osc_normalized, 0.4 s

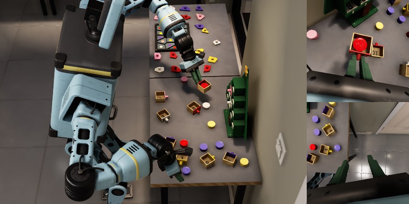R 349 -401 200, 34 8 -94, 25 -97 0, 50. L 477 190 104, 35 -46 -82, -80 -60 0, 10. Base. Camera 283 -1342 1639, -1 67 -74, 100 -1 -3

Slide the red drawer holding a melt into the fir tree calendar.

[0.000, 0.000, 0.000, 0.000, 0.000, 0.000, 0.09, 0.042, -0.193, 0.184, 0.007, -0.005, 0.242, 0.87, 0.000, 0.000, 0.000]
